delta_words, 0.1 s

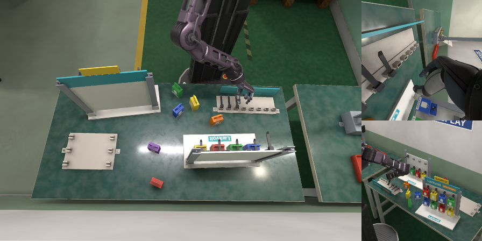R 342 806 397, 0 74 -67, 100 0 0, 14, tips 12 21 104, 13 57 105, 5 36 62, -9 34 56, -18 33 50. Base. Camera 920, 4 94 34, 100 -4 0

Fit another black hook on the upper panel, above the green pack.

R left 3 down 35 away 32 tipaway 0 open 1t501500500i500500500m500500500r500500500l500500500 B500500500
